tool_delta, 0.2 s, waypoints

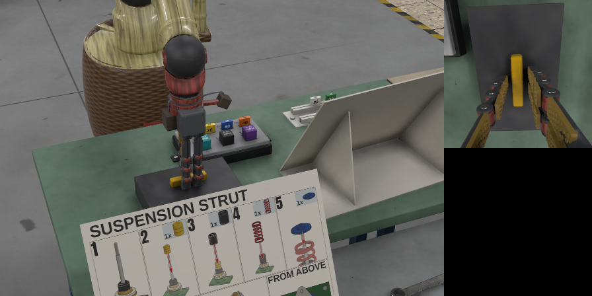R -72 855 1188, 0 100 1, 38 1 -93, 31. Camera 1745, 0 55 83, 100 0 0

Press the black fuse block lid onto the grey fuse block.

R501500500500500500469
